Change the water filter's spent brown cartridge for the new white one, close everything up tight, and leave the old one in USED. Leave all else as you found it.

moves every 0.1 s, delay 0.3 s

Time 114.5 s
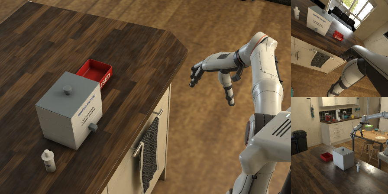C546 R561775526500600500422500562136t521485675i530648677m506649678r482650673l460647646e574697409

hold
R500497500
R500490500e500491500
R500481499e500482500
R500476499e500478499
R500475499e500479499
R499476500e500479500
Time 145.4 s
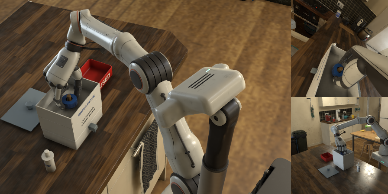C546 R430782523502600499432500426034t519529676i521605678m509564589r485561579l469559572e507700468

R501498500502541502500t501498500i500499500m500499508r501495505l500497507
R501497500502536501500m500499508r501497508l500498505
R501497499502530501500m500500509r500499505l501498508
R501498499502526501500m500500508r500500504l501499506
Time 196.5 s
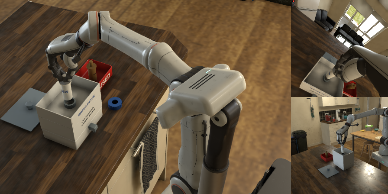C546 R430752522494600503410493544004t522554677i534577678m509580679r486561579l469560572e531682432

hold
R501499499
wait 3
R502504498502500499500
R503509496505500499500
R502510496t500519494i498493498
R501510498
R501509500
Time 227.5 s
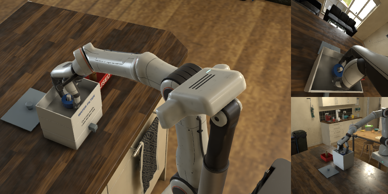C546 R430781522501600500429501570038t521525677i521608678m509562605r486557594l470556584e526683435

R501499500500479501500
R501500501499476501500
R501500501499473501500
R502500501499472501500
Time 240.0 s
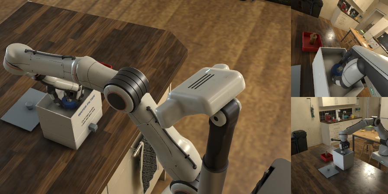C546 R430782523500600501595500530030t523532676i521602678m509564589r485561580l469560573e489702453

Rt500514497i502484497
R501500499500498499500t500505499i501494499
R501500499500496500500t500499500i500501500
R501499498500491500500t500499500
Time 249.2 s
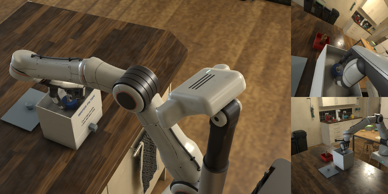C546 R430782522500600500584500555028t513533676i523603678m509561600r486557589l470556581e495696448

Rt516518497m500500496r500501496l500501497
hold
Rt515516497i500483496m500501497r500501497l500501498
Rt507507500i500492499m500501500r500500499l500500499
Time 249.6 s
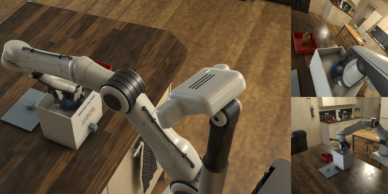C546 R430782522500600500598500522026t512534675i522602678m509562595r486558584l470558577e486705456

R501499501t499500500i500501500m500500502r500500501l500500501
Rt500499500
Rt500498500i500501500r500500502
Rt501498500i500501500
Rt501496500i500503500
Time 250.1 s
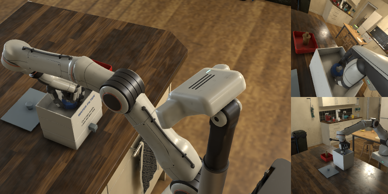C546 R430782522500600500598500522028t512534676i522603678m509562592r486558582l469559574e485706456

Rt501496500i500504500
Rt501497500i500503500m500500501l501499501
Rt505497501i500499500m500500506r500499503l501498504
Rt507498501i499499500m500500508r499500505l501498505
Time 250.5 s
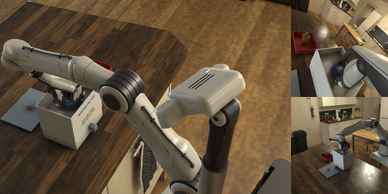C546 R430782522500600500598500521032t511531675i522606678m509562594r486558584l469558576e485706457

Rt507498501m500500508r499500505l500499506
Rt505499500m500500505r499501505l501499504
Rm500500503r500500503l500500503
Rm500500502r500500503
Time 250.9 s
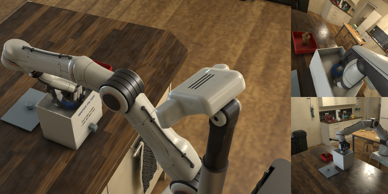C546 R430782522500600500598500521037t516526676i522607678m509561599r486557587l470556579e485706457

Rt501500500r500500502l500500501
R501491500r500500502
R501479500
R501468500501500501500
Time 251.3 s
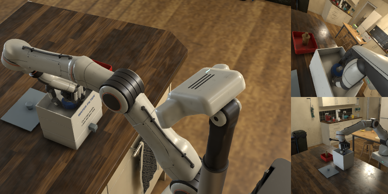C546 R430782522500600500598500521038t521526676i521607678m509561605r486557592l469556584e485706457

R501464500
R497467502500493500500
R491477504500484499500t500501500i500498500
R482485509500475499500t500505500i500494500
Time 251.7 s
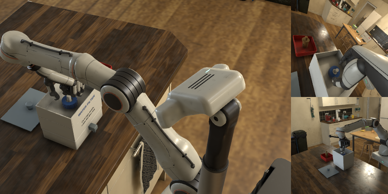C546 R430772522499600501598500521038t521526676i521607678m509561605r486557594l469556584e486705456

R474491513500469500500
R469496516500465501500t500505500i500494500
R467499516500465501500t500504500
R466501517501465502500t500499500i500499500
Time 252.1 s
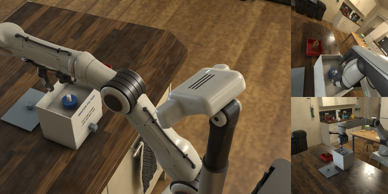C546 R424763525501600500588500547033t521528676i521604678m509561605r486557594l469556584e486704454

R466504517501464502500t501505500i501494499m500501499r500500499l501500499
R467507516501464503500t500502500i500499500m500501501r500499500l501500500
R468510516501465503500t500506499i500493499m500500499r500500499
R470515515501464503500t499500500i499502500m500500501r500500501
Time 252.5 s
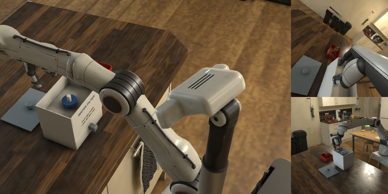C546 R409763532502600499552500585029t521531676i522600678m509561605r486557594l469556584e486704453

R473519514500465503500t500499500
R476524512500465503500
R479527511501465504500
R483531509500465504500
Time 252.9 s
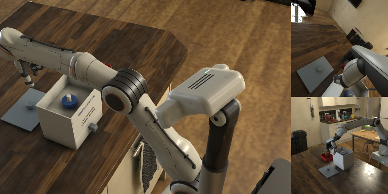C546 R395769539502600499500501600023t521535676i522597678m509562605r486557594l470556584e487703453

R488532507500467503500
R493532505500469503500
R496529504500473503500
R498526503500476503500
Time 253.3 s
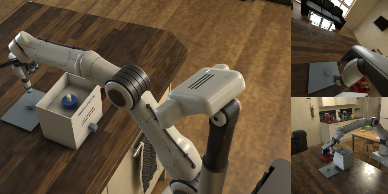C546 R386781543502600499449502586026t521534676i521599678m509562605r486557594l470556584e489703457

R499525502500477503500
R500522502499479502500
R501515501499486502500
R501507500
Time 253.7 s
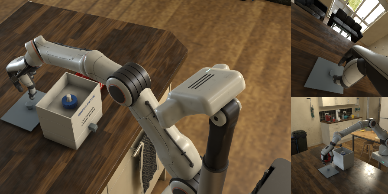C546 R383794544502600500419501558026t521534676i521599678m509562605r486557594l470556584e490706464

hold
hold
hold
R501507500
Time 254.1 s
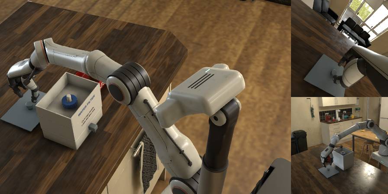C546 R383799544501600500410500543026t521534676i521599678m509562605r486557594l470556584e489709468

R501514500t500505499i500496499m500500499r500500499
R501519500t500501500i500499500m499500500r500500499
R501518500t500502500i500498500
R502516500t501507499i501493499m500500497r500501497l500500497
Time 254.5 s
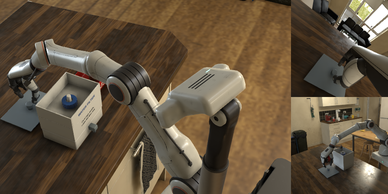C546 R383802544500600500410500544026t521534676i521599678m509562605r486557594l470556584e489710468

R501512499t500503500i500497500m500500501r500500501l500500501
R501505499t500502501i500497501m500500501r500500501l500500501
R501501499t499500501i499499501
Rt499502500i499496500
